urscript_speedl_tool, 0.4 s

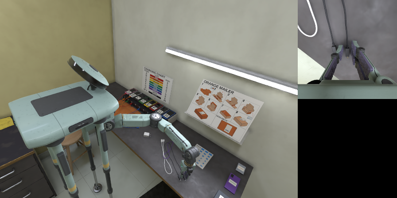R 332 1030 611, 0 100 0, 98 0 18, 23. Base. Camera 1808, 4 55 84, 100 -8 0

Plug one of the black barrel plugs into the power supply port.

speedl(in_tool([-0.001, 0.001, 0.000, 0.00, 0.00, 0.00]), a=5)
rq_move(227)
set_base([0.000, 0.000, 0.000])
